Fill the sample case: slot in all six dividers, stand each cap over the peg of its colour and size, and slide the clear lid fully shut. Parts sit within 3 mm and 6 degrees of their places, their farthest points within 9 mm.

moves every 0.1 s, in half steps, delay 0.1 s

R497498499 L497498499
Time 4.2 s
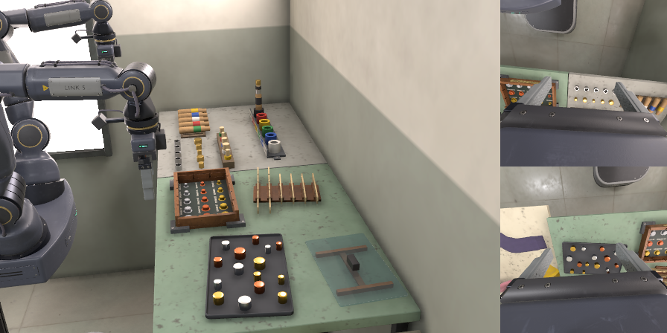C526 R436644516500600500485500599110e357585518 L380637687500600500485500599110e304584667

R498494501 L498494501
R498480501e500482500 L498480501e500482500
R498462501e500464500 L497464499e500464500
R497450499e500454500 L497450499e500454500
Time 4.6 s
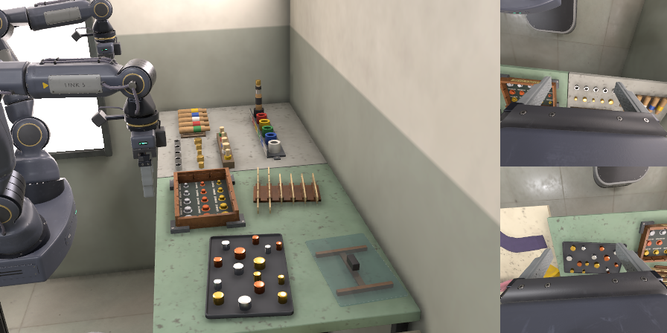C526 R436640517500600500485500599110e357581518 L380632687500600500485500599110e304580667

R497448499e500456500 L496448500e500458500
R497450499e500458500 L498450501e500458500
R498458501e500458500 L498458501e500458500
R498474501e500460500 L497474499e497460499
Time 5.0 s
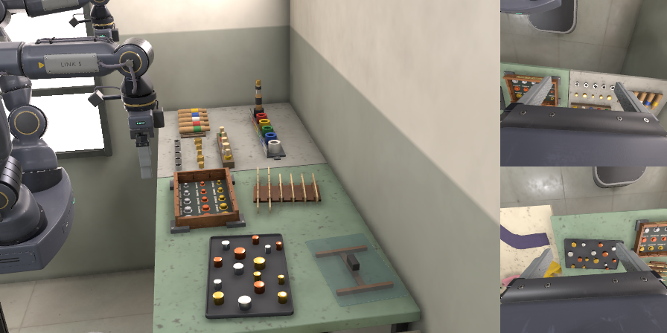C526 R436630516500600500485500599110e357572518 L380622687500600500485500599110e305571667

hold
hold
R496500500 L498500501
hold
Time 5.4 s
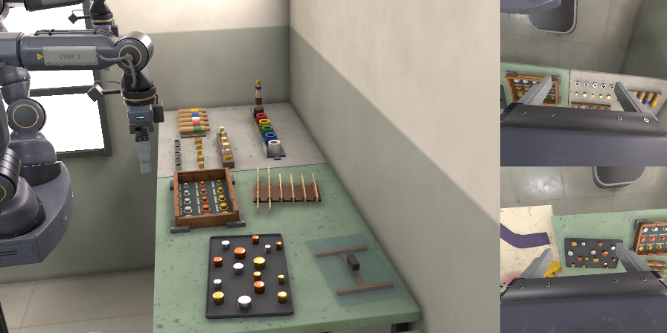C526 R436629516500600500485500599110e357569518 L380621687500600500485500599110e304569667

hold
B502499500
B508495499
B518489499
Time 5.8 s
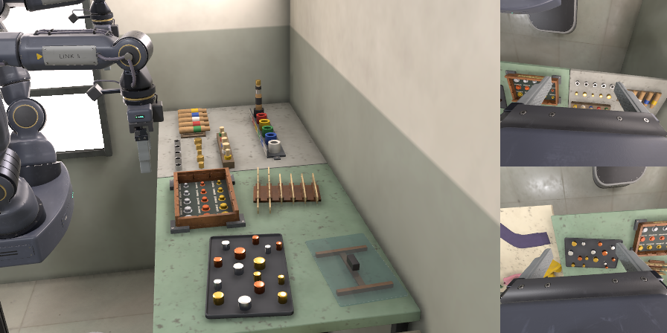C526 R436629516500600500485500599110e358569518 L380621687500600500485500599110e306569667

B530482498
B539476497
B547472496
B553468496
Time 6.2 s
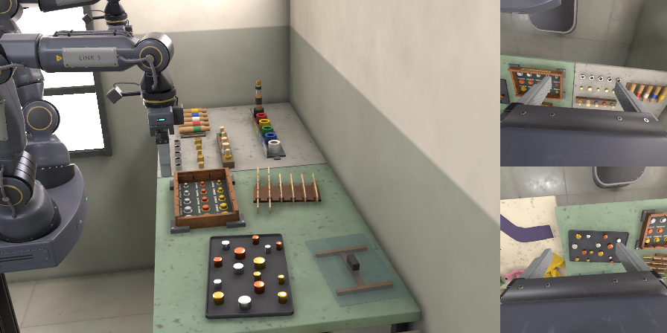C526 R452629508500600500486500599110e374569511 L398621679500600500486500599110e323569660

B556467496
B557466496
B556466496
B553468496
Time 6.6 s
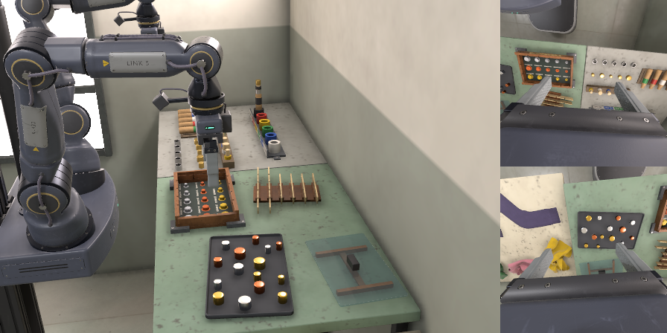C526 R474629498500600500487500599110e393569502 L422621669500600500487500599110e342569652

B546472496
B539477497
R494496502 B530482498
B519489499
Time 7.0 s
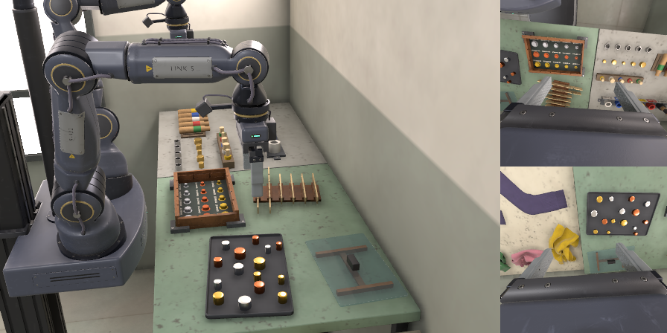C526 R494629487500600500488500599110e416569491 L444621659500600500488500599110e367569641

B508495499
hold
hold
hold
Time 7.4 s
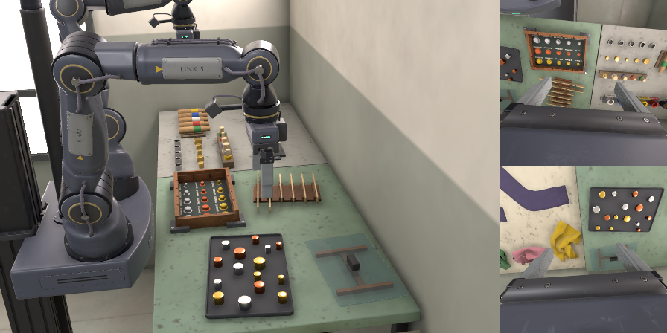C526 R496629486500600500488500599110e418569490 L445621658500600500488500599110e369569640

hold
hold
hold
hold
L503510497500494500460
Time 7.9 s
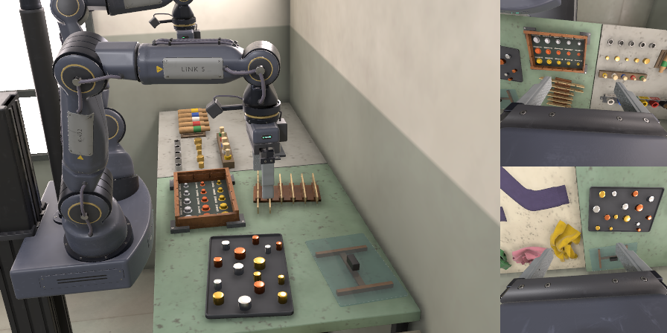C526 R496629486500600500488500599110e418569490 L446621658500600500488500599110e370569641

L514522492500488500460
L527542487500478500460
L537556484500468500500
L544568481500462500500
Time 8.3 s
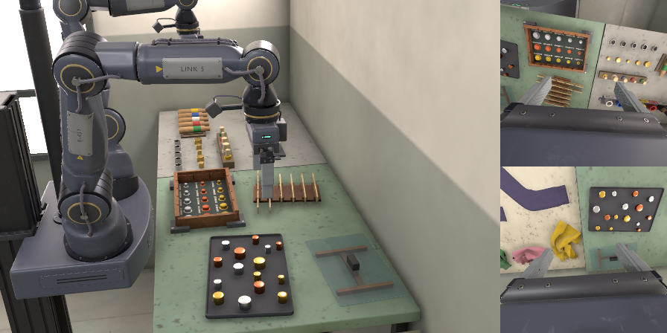C526 R496629486500600500488500599110e418569490 L450628656499600500477500597108e375568642

L548570479499460498460
L548570479499460498460
L545572478499460498460
L545570478502462499460
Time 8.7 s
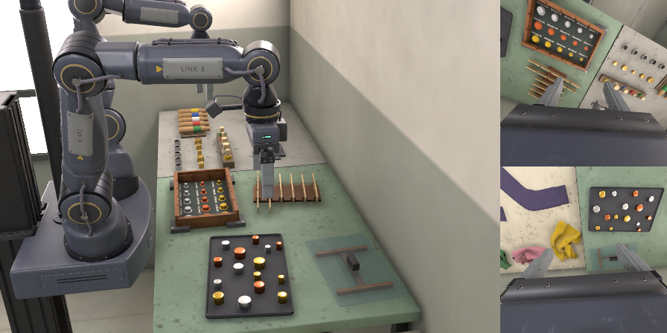C526 R496629486500600500488500599110e418569490 L459641652500600500453500588070e383568645

L547572477502460499460
L547570477499460498460
L548572479499460498500
L548572479499460498500
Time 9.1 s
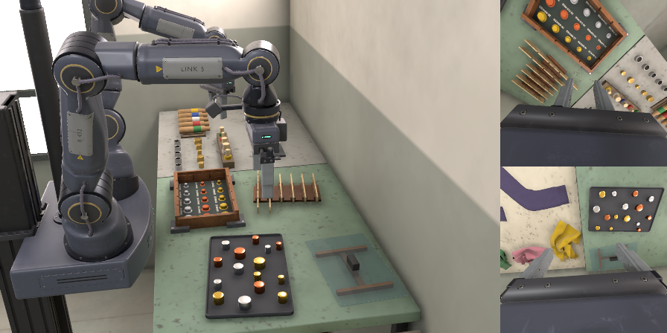C526 R496629486500600500488500599110e418569490 L469656648499600500430500571030e396569648

L550572478500460500500
L550572478502458499500
L547572477501460497500
L545570478499460498500
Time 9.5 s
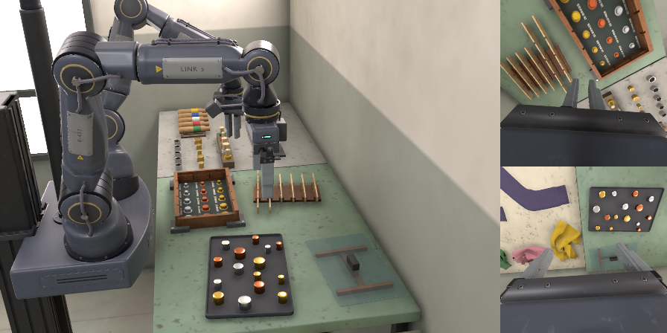C526 R496629486500600500488500599110e418569490 L481673643499600500410499545016e417575650

L548574479499460498500
L548582479500460500500
L546588480500462500500
L535584484499470498500
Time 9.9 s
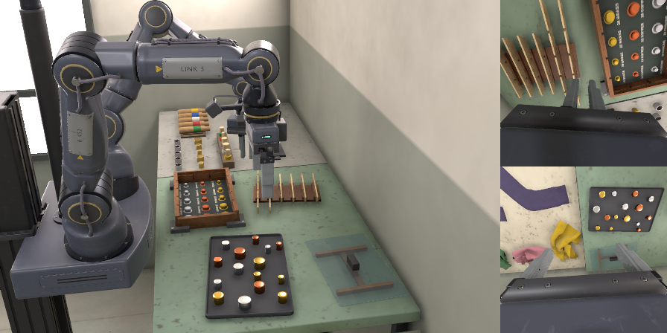C526 R496629486500600500488500599110e418569490 L490688639499600500402499521016e429580648

L523574489501478497500
L512556493501486497500
L506536498
L500516500
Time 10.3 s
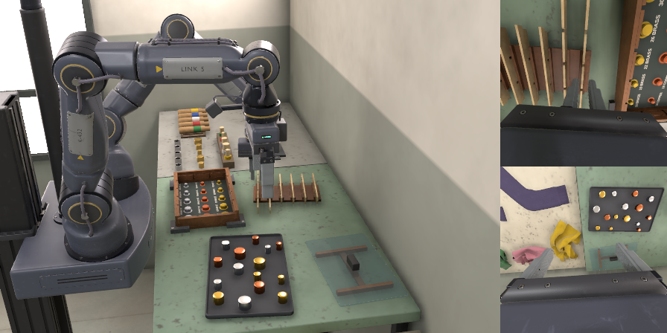C526 R496629486500600500488500599110e418569490 L496703636500600500400500503016e442589645

hold
hold
hold
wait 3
L496498501
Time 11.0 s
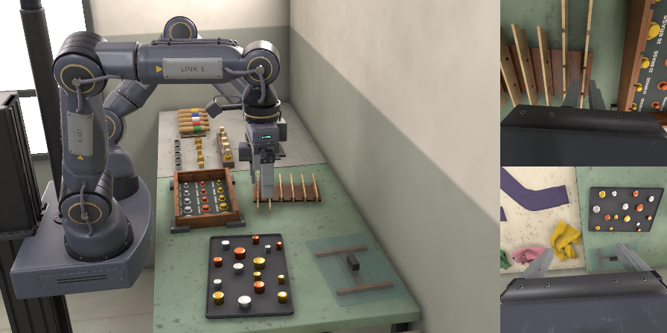C526 R496629486500600500488500599110e418569490 L496706636500600500400500503016e443590645

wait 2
L497498499
hold
L498506501
L499520503
L499528503e518522508
L500530500
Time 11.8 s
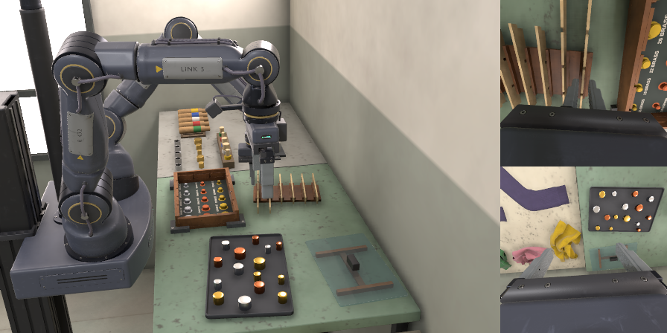C526 R496629486500600500488500599110e418569490 L496708636500600500400500503016e445592645

L498522501
hold
hold
hold
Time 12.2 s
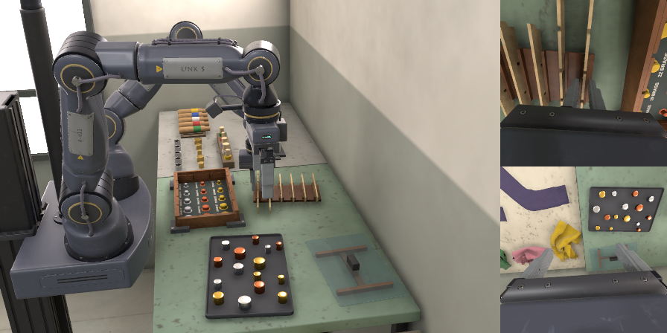C526 R496629486500600500488500599110e418569490 L496712636500600500400500503016e447593646

L497498499500500500484
hold
hold
L498500501
hold
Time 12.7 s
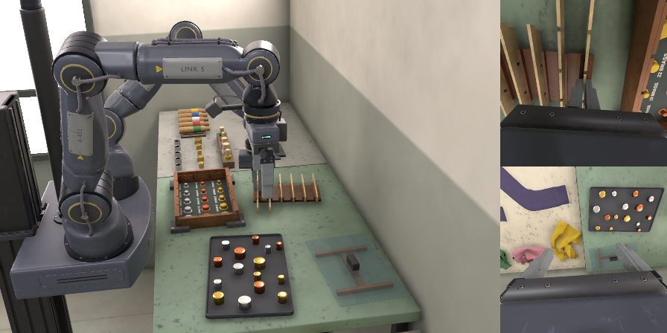C526 R496629486500600500488500599110e418569490 L496712636500600500400500503004e446593646

hold
L498492501
L498478501
L500456500
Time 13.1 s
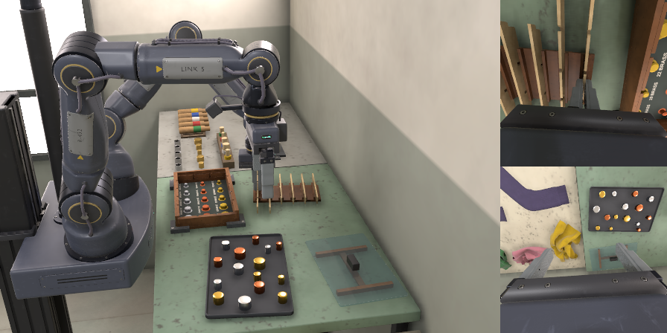C526 R496629486500600500488500599110e418569490 L496710636500600500400500503003e446592646

L498434501
L483430496500498500500
L461440489500494500500
L434460481500492500500
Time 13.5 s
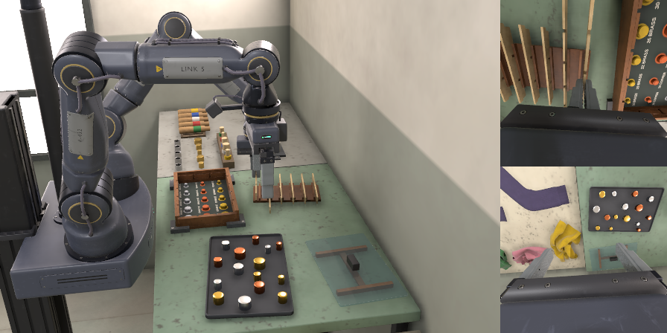C526 R496629486500600500488500599110e418569490 L494699636500600500400500502003e440587645

L411478475500490500500
L397492472499488503500
L394500471499486503500
L406510474500488500500
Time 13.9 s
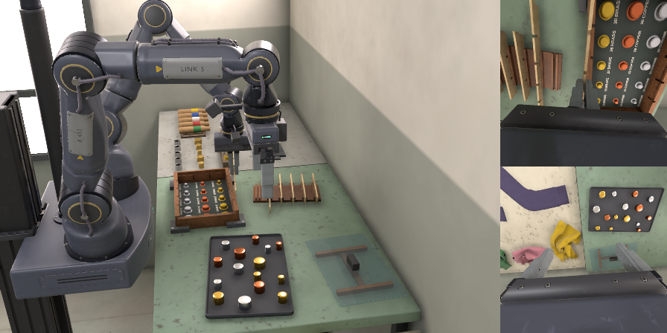C526 R496629486500600500488500599110e418569490 L476695630500600500400500494003e428577643

L423520479500490500500e477488496
L445526485
L471528492
L488520498500498500500
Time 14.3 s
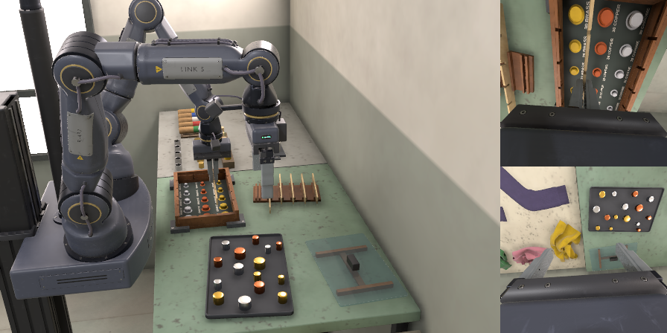C526 R496629486500600500488500599110e418569490 L462700626500600500401500488003e423575642

L496510500
hold
hold
hold
L500500500
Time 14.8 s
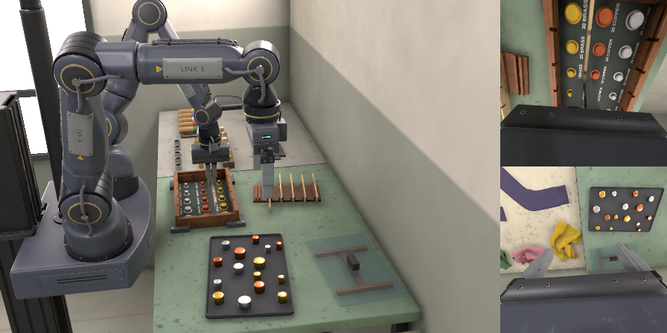C526 R496629486500600500488500599110e418569490 L461701626500600500401500487003e424575641

L498504501
L498508501
L498510501
L498512501
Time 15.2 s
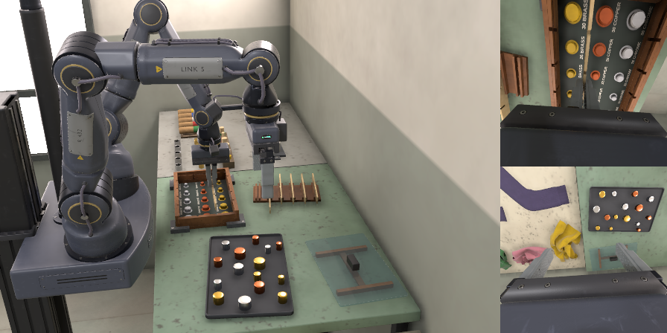C526 R496629486500600500488500599110e418569490 L461703626500600500401500487003e426576641

L498510501
L498510501
L497510499
L497510499
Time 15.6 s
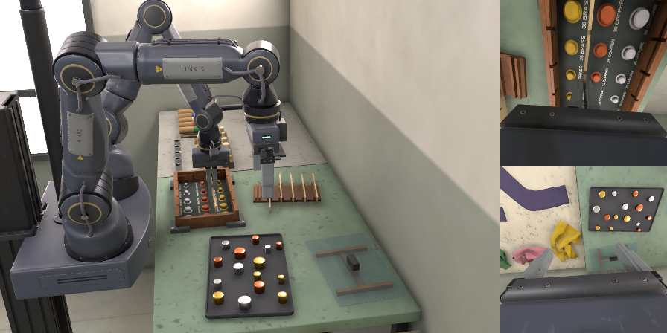C526 R496629486500600500488500599110e418569490 L461705626500600500401500487003e428577641

L498510501
L498510501
L498510501
L498508501
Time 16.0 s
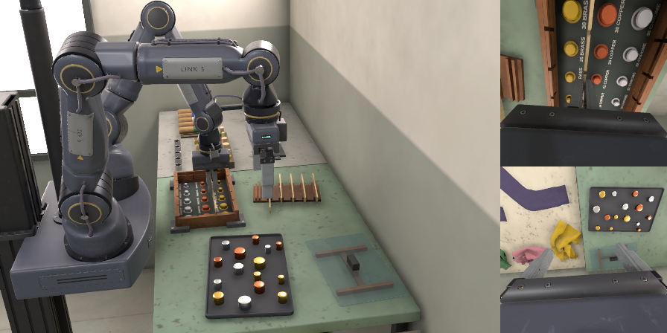C526 R496629486500600500488500599110e418569490 L461707626500600499401500487003e430578641

L496506501
hold
L496500501502502499500
L496500501503504501500
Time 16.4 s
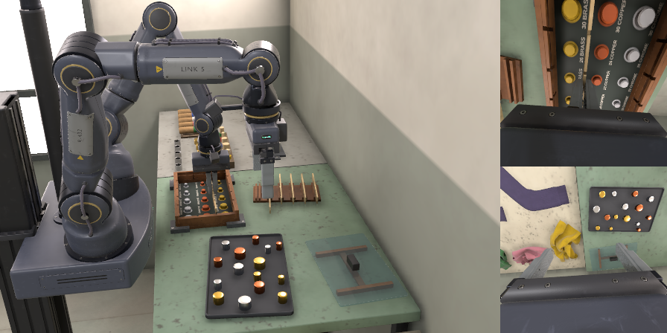C526 R496629486500600500488500599110e418569490 L461708626500600499401500487003e431578640

L501500502
L501500502501500502500
L501502502500498500500
L500502500
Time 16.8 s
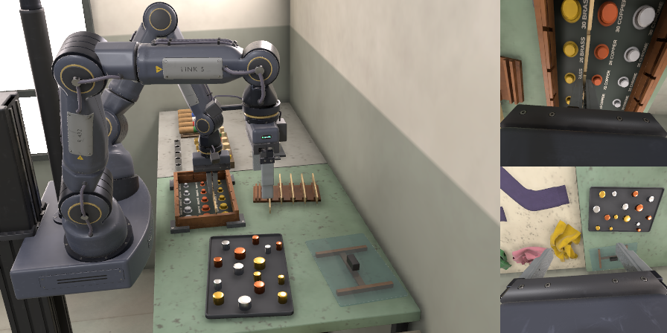C526 R496629486500600500488500599110e418569490 L462708626499600499401499488003e431579640

L497502499
L497502499502500499500
L496502501
L497504503
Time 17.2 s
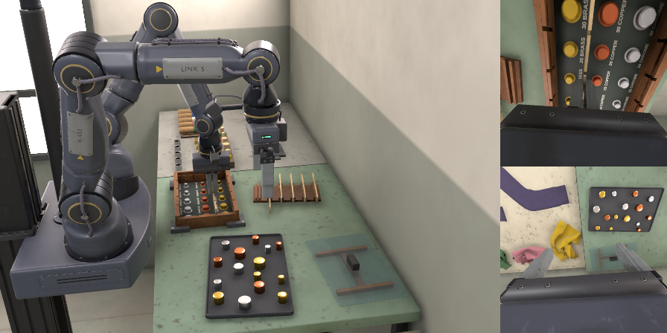C526 R496629486500600500488500599110e418569490 L461709626500600499401500487003e432579640

L499508503
L498510501
L498512501
L498514501
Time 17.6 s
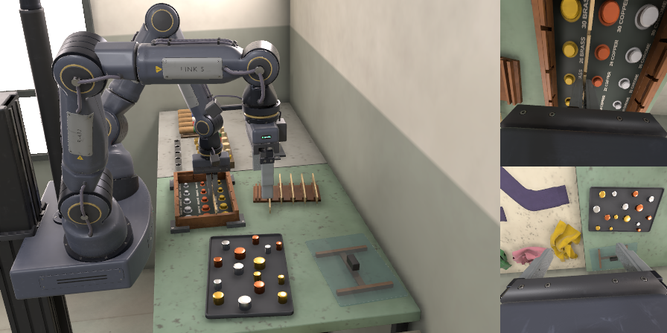C526 R496629485500600500488500599110e418569490 L461710626500600500401500488003e433579639

L498516501
L498500501
L498496501500500500500
hold
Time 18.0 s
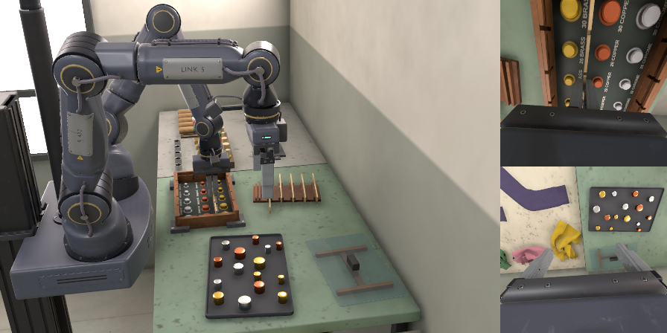C526 R497629486500600500488500599110e418569490 L461710626500600500401500488003e433580639

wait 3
L498498501
hold
L496500501
L496500500500498500500
L494500500500496500500
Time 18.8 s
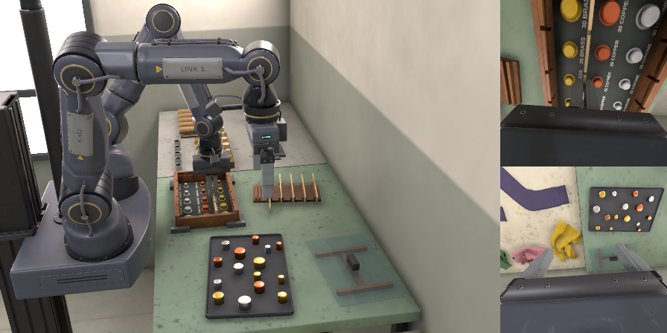C526 R496629486500600500488500599110e418569490 L461710626500600500401500488003e433579639

hold
L494500502500500500500
L496500501500504500500
L496500501500506500500
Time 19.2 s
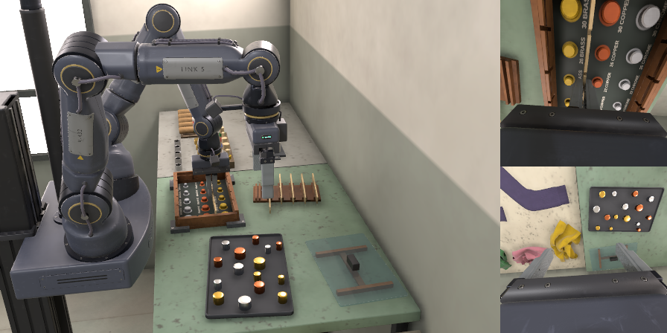C526 R496629486500600500488500599110e418569490 L461710626500600500401500487003e433579638

hold
L498500501
L503500501
L505500502
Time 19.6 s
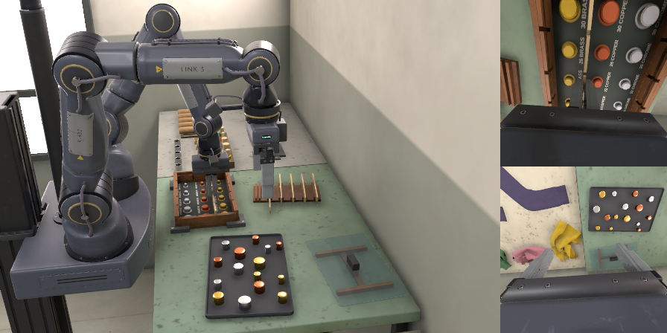C526 R496629486500600500488500599110e418569490 L461710626500600500401500489003e433579639

hold
L503500501500500500500
L502500499500496500500
L502500499499494498500
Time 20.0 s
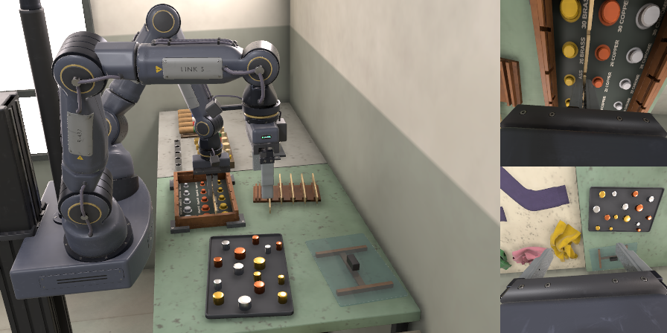C526 R496629486500600500488500599110e418569490 L461710626499600500401499488003e434580639

L502500499499496498500
L500500500
L499500496500502500500
hold
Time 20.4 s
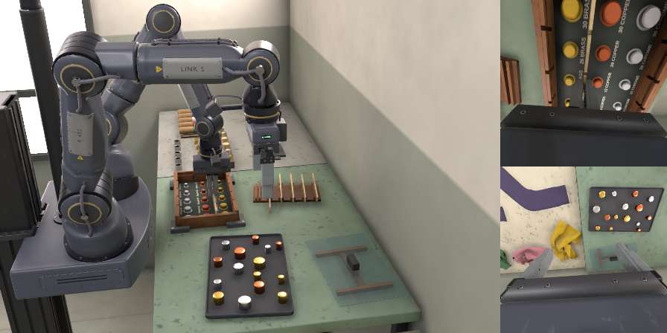C526 R496629486500600500488500599110e418569490 L462710626499600500401499487003e434580639

hold
L497500499
L497500503
L496502506
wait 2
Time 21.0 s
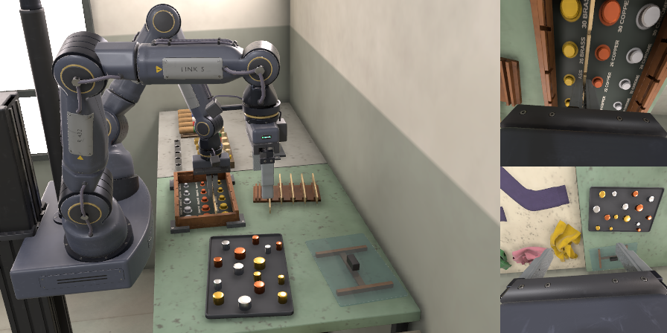C526 R496629485500600500488500599110e418569490 L461710626500600500401500488003e434580639

L497502499
L497504499
L497508499
L497512499
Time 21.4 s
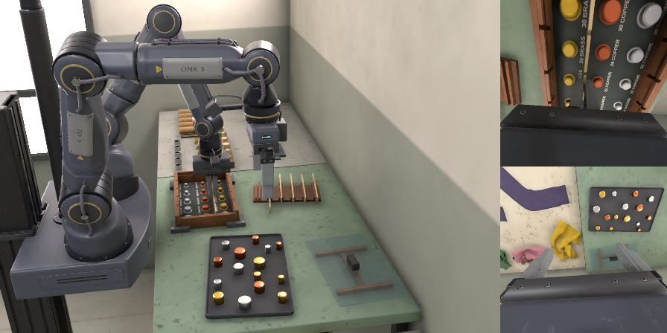C526 R496629486500600500488500599110e418569490 L461711626500600501401500488003e434580638

L497514499
L497508499
L497500499
L497496499
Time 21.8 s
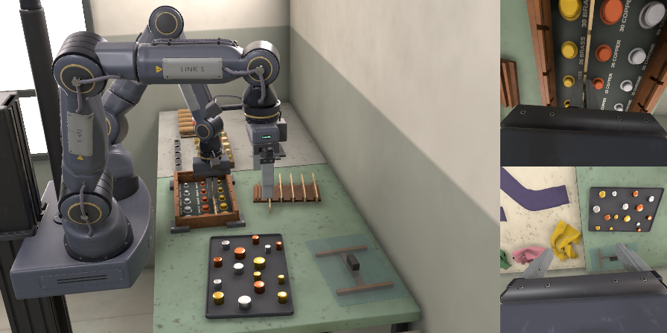C526 R496629486500600500488500599110e418569490 L461712626500600501401500488003e435580638

hold
hold
hold
hold
L497498499499500498513
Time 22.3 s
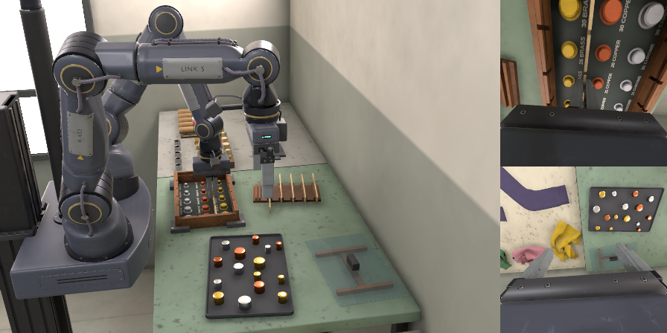C526 R496629486500600500488500599110e418569490 L461712626499600501401500488003e435580638

hold
hold
hold
L498492501
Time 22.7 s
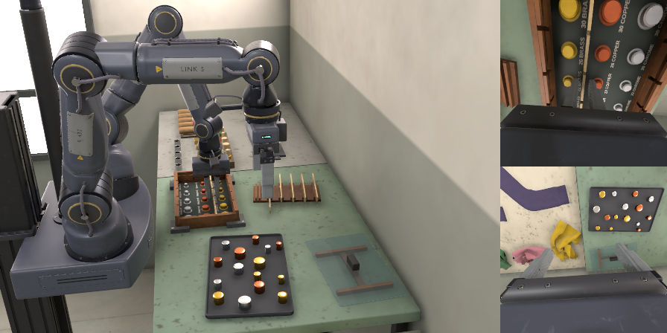C526 R496629486500600500488500599110e418569490 L461712626500600500401500488016e435580638

L499478503
L498458501
L498438501
L507432502
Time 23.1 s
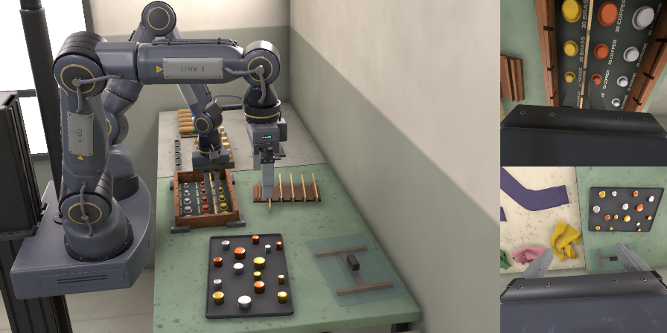C526 R496629486500600500488500599110e418569490 L461704626500600500401500487016e427576640

L524442506500502500500
L547460511500506500500
L578476517500508500500
L597492522501510502500e553530514
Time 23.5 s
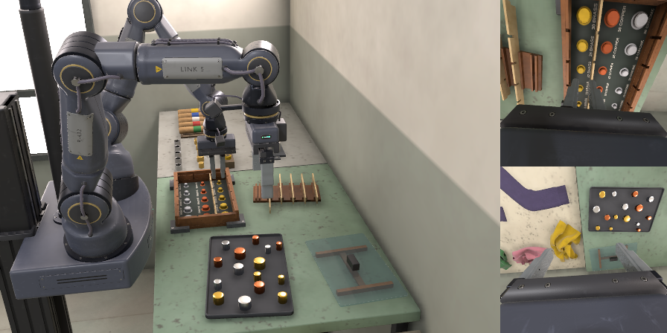C526 R496629486500600500488500599110e418569490 L471694628500600500400500491016e424575642

L606502523500512500500
L606512525500512500500
L604520524500510500500
L592528520499508498500
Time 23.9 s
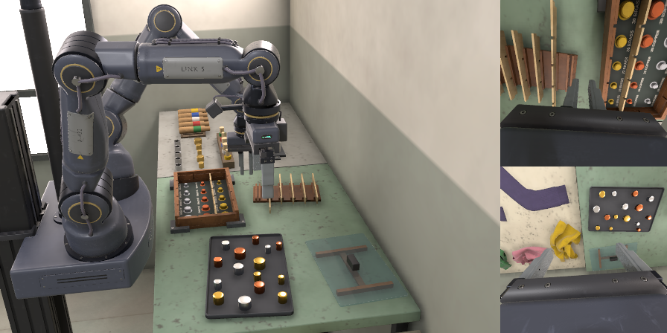C526 R496629486500600500488500599110e418569490 L493697633499600500400499499016e438584644

L575536516499508498500
L552538512
L524534508
L508524503
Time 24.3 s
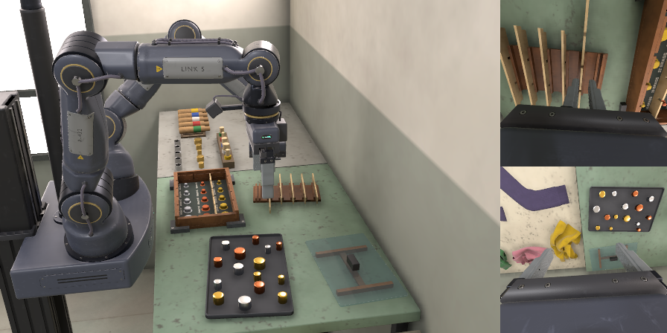C526 R496629486500600500488500599110e418569490 L505703636499600500400499503016e446592644

hold
hold
hold
L498512501
L498526501500502500500
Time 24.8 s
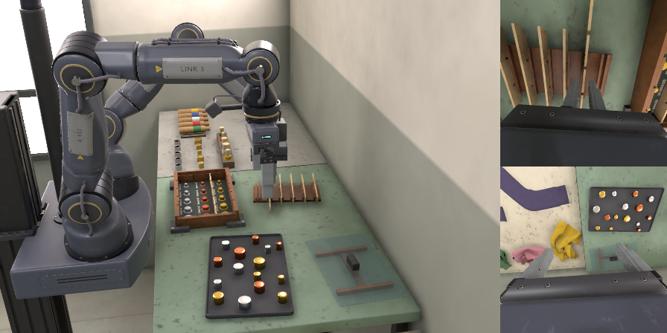C526 R496629486500600500488500599110e418569490 L505706636500600500400500502016e448594644

L498532501
L498526501
L496516501
hold
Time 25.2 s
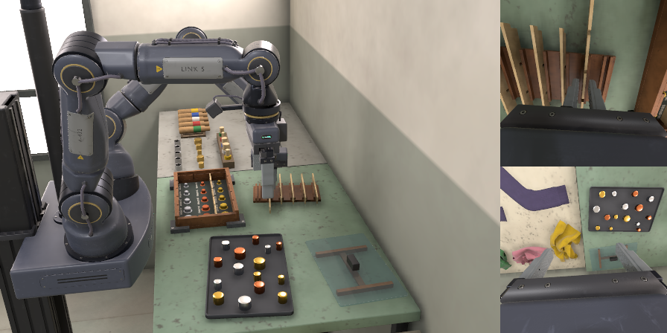C526 R496629486500600500488500599110e418569490 L506711636500600500400500503016e451597644

hold
hold
L500498500499500498484
hold
L498498501
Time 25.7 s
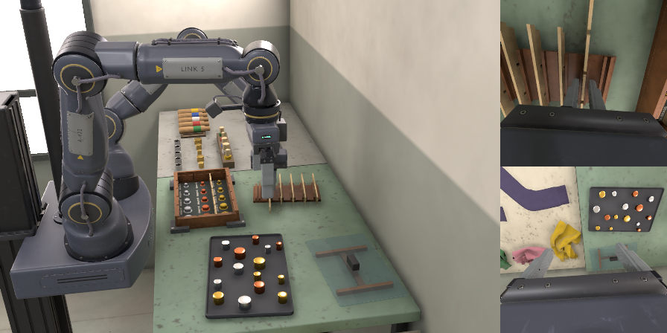C526 R496629486500600500488500599110e418569490 L506712636500600500400500503016e451597644

hold
hold
hold
L498496501
L498484501
